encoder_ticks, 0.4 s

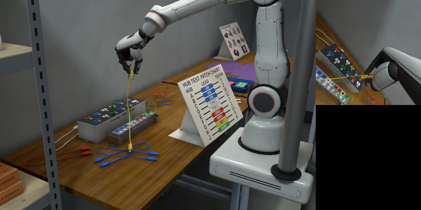R joints -2 0 112 -36 28 3, 664 -26 1163, 15 -32 -93, 98 14 11, 2, tips 14 46 176, 24 74 177, 9 64 89, -14 61 79, -31 59 73. Torso joints 577. Base. Camera -219 1150 1560, 50 -79 -36, -84 -54 1
2022,2053,3322,1638,2369,2081,2,14,46,176,24,74,177,9,64,89,-14,61,79,-31,59,73,577,0,0,2048

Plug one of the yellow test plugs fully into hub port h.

1988,2115,3371,1180,2434,2556,0,20,64,171,26,58,171,9,64,89,-14,61,79,-30,58,73,577,0,0,2048
